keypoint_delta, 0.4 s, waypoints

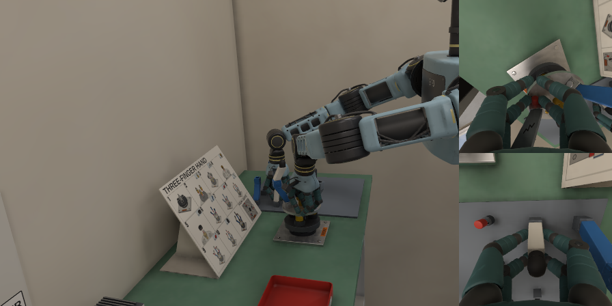R 125 630 1454, -2 100 0, -93 -2 38, 14, tips 19 -15 130, 19 16 131, -19 6 127, -19 -6 127. L 177 558 1165, -2 98 19, -62 -16 77, 3, tips 19 9 131, 19 -10 131, -19 -14 132, -19 12 131. Base. Camera 674, -3 29 96, 100 10 0

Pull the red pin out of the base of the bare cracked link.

R500502500487500506513500495t500512496i500479491m500492496r500508496 L499501501503501496498499503t500496499i500503499m500501499r500499499 B500500500
